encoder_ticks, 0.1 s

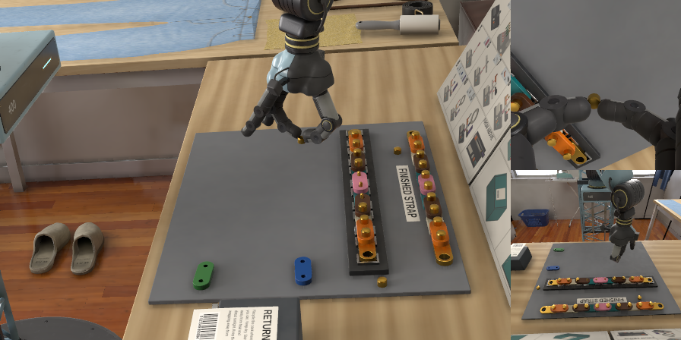R joints 27 49 44 111 -45 43 -103, 652 82 841, -7 4 -100, -84 54 8, 6, tips 0 -18 158, 30 103 173, 0 12 160, -30 98 175. Torso joints 496. Camera 714 -1305 1512, -10 88 -47, 99 6 -9
2358,2606,2553,3313,1534,2540,875,6,0,-18,158,30,103,173,0,12,160,-30,98,175,496

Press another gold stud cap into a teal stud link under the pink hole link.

2370,2631,2541,3242,1556,2570,860,0,0,-3,148,30,108,170,0,-10,145,-30,95,176,495
